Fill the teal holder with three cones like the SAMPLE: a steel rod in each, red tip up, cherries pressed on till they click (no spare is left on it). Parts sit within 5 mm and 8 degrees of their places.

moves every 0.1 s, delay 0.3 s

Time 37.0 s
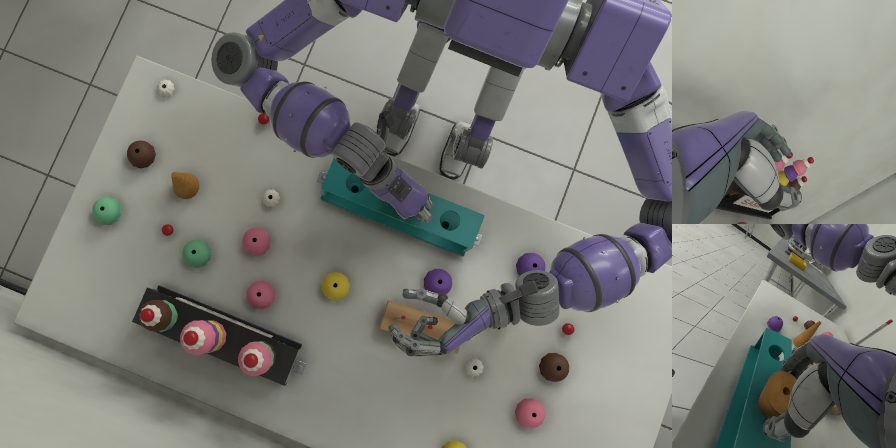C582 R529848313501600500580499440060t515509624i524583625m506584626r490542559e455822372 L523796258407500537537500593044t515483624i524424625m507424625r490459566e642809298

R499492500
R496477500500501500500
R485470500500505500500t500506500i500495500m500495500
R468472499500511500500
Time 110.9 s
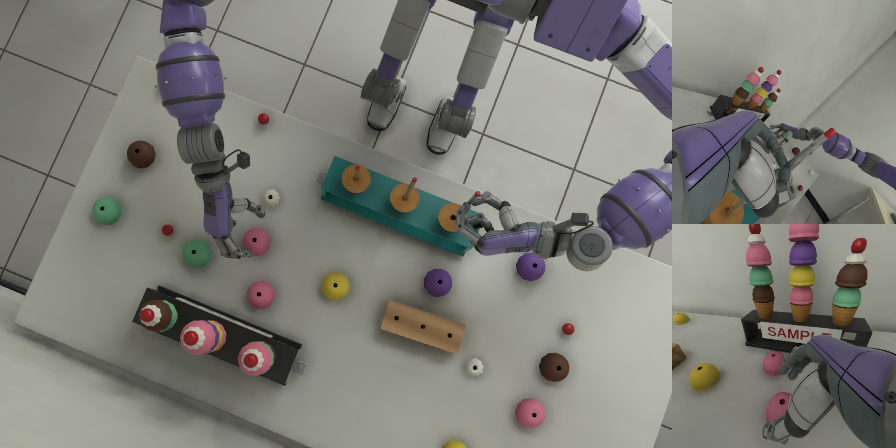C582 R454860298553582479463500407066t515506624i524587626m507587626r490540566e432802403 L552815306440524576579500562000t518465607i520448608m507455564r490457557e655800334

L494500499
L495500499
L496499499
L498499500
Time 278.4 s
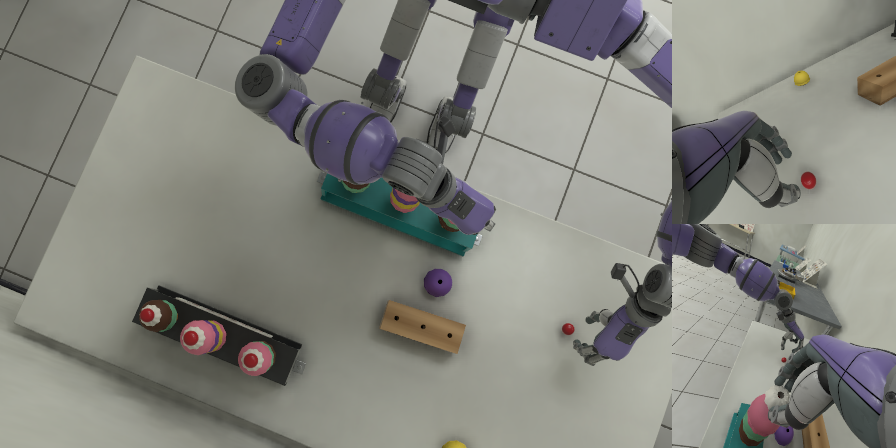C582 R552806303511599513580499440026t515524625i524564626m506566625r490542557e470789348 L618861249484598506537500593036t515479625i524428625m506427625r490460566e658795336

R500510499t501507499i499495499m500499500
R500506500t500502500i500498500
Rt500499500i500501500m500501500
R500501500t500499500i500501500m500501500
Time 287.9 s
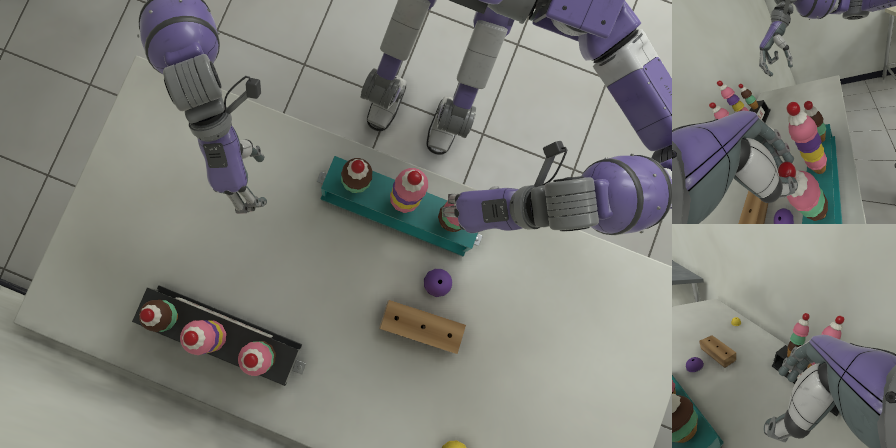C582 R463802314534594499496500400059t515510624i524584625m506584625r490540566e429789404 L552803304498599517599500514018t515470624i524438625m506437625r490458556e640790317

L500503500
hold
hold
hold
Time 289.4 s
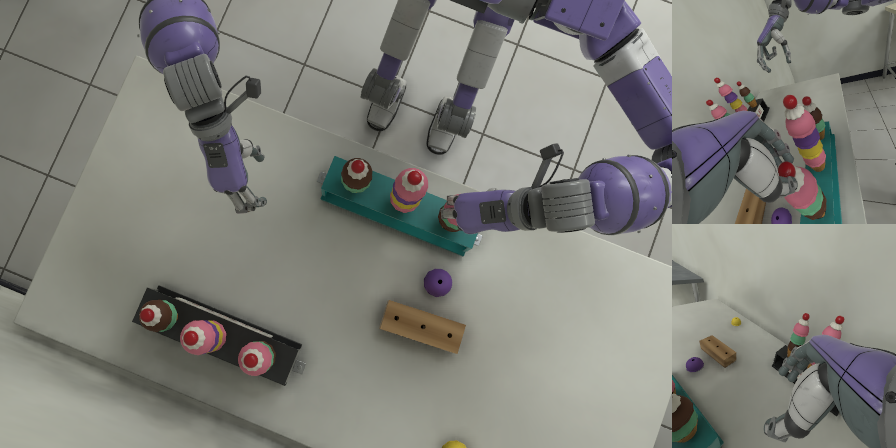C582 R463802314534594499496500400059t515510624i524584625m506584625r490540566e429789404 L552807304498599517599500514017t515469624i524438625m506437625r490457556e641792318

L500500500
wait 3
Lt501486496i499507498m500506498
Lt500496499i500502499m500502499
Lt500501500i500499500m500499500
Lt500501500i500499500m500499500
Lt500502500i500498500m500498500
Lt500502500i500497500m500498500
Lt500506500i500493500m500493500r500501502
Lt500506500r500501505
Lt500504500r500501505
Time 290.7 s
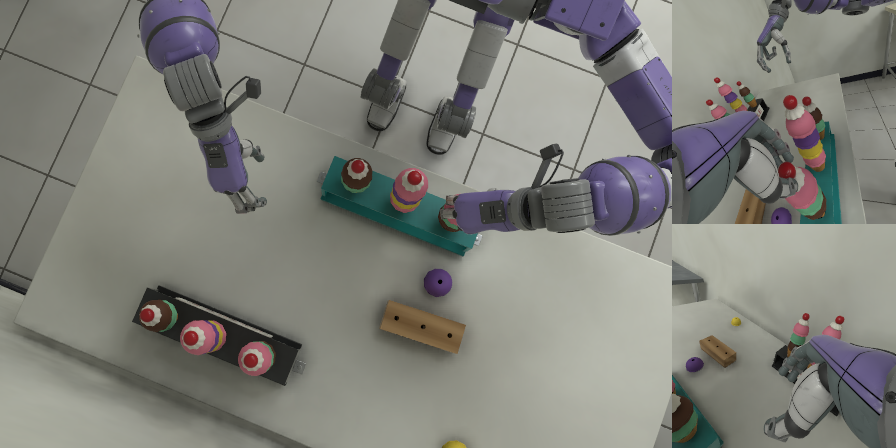C582 R463802314534594499496500400059t515510624i524584625m506584625r490540566e429789404 L552807304498599517599500514021t515472624i524436625m506435625r490457556e640792318

Lm501499500r500501505
L500498499r500501505
L500488497r500501504
L501479492t500503500i500497500m500497500r500501503
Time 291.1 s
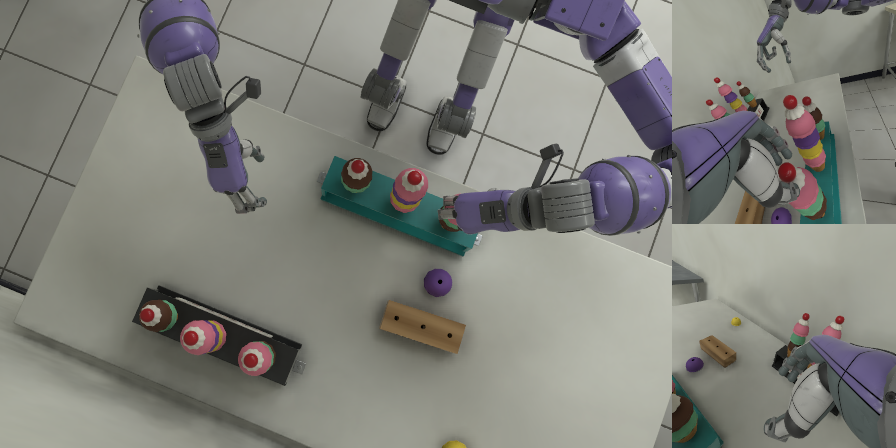C582 R463802314534594499496500400059t515510624i524584625m506584625r490540566e429789404 L552807304498599517599500514033t515477624i524430625m506429625r490458560e640792318

L503476479t500509500i500491500m500491500
L505478466t500513500i500487500m500487500
L507484459
L507488457500500500500
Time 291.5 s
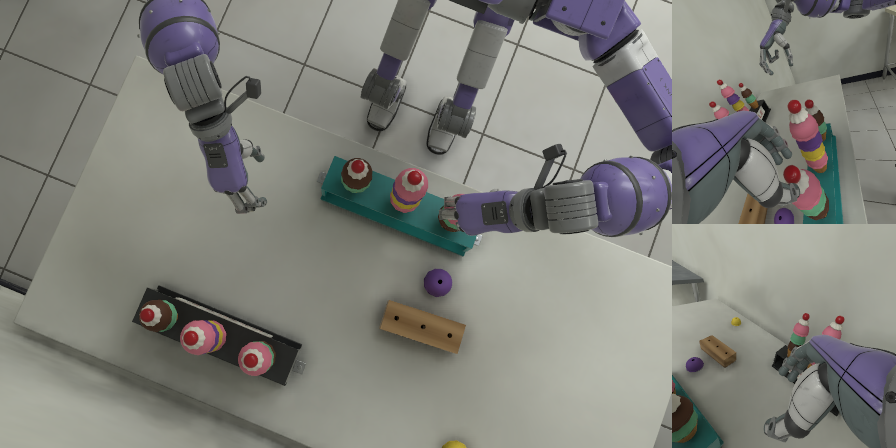C582 R463802314534594499496500400059t515510624i524584625m506584625r490540566e429789404 L552803302498599517599500514035t515478624i524429625m507428625r490459565e639790317

L506492463
L504494471
L503497484
hold
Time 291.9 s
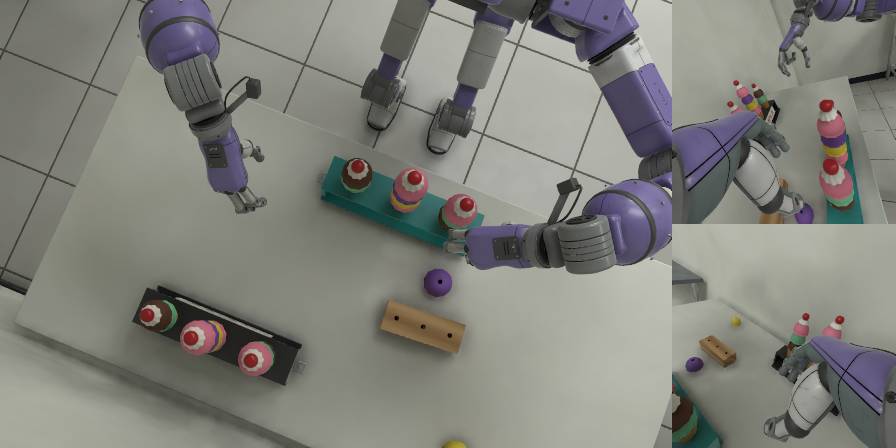C582 R463802314534594499496500400059t515510624i524584625m506584625r490540566e429789404 L555795287498598518599500514059t515490624i524416625m507416625r490460566e632788312

hold
hold
hold
hold
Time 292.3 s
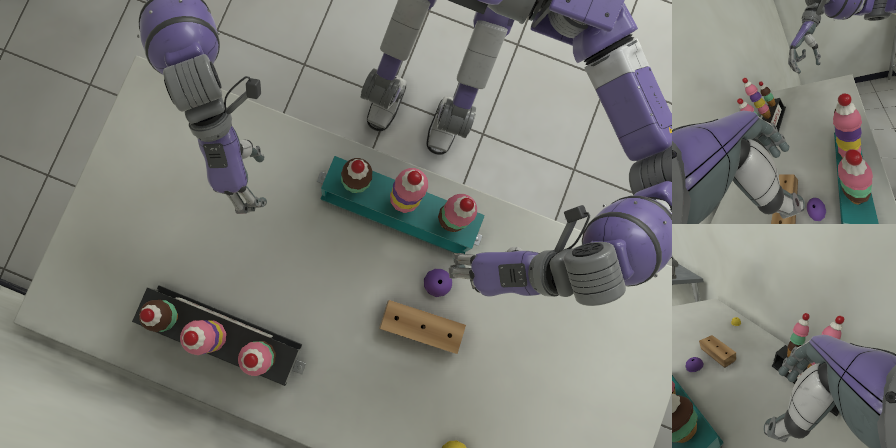C582 R463802314534594499496500400059t515510624i524584625m506584625r490540566e429789404 L556794279498598517599500514060t515491624i524416625m507416625r490460566e629786310

hold
hold
hold
hold
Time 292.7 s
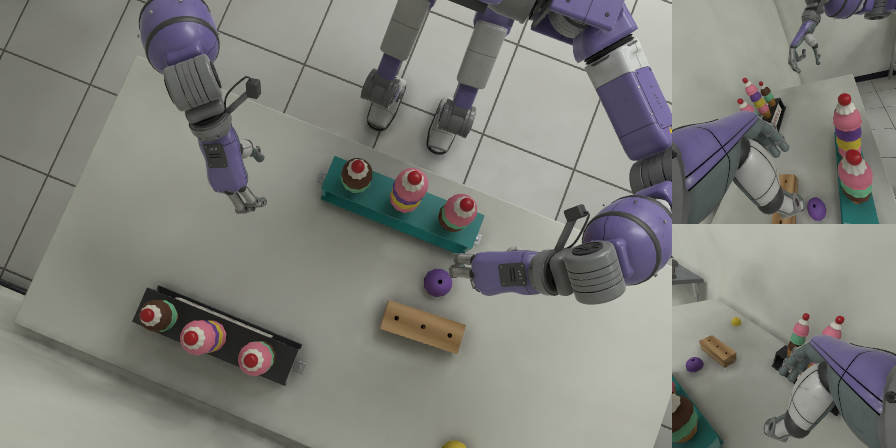C582 R463802314534594499496500400059t515510624i524584625m506584625r490540566e429789404 L556794279498598517599500514060t515491624i524416625m507416625r490460566e629786310

hold
hold
hold
hold
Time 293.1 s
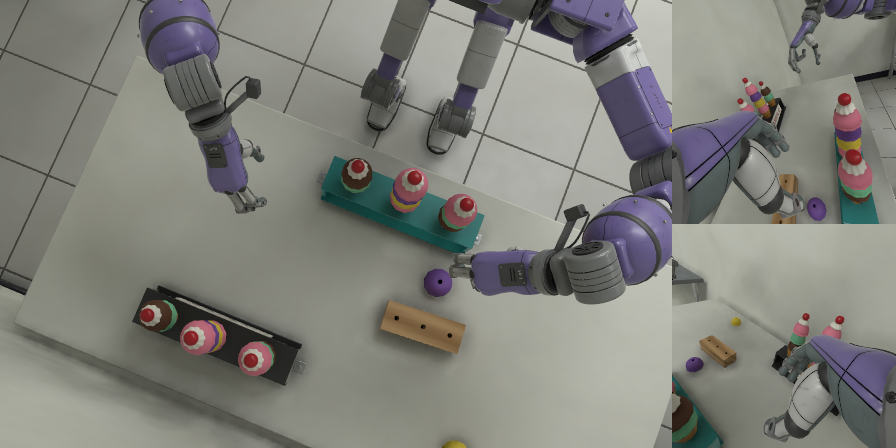C582 R463802314534594499496500400059t515510624i524584625m506584625r490540566e429789404 L556794279498598517599500514060t515491624i524416625m507416625r490460566e629786310

done
